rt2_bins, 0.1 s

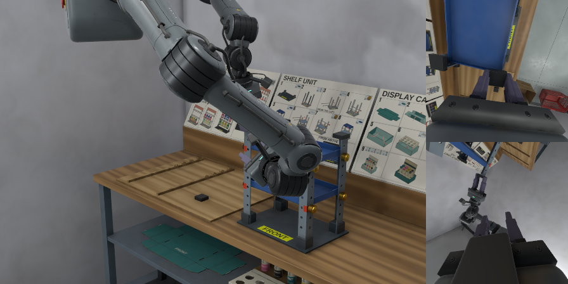R 312 -283 340, -2 100 0, -74 -1 -68, 38. L 413 18 322, 19 1 -98, -89 -42 -18, 34. Base. Camera -137 -1520 754, 26 92 -28, 96 -28 -1

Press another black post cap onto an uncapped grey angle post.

0 128 128 128 128 128 128 153 129 129 129 130 130 128 254 128 128 128
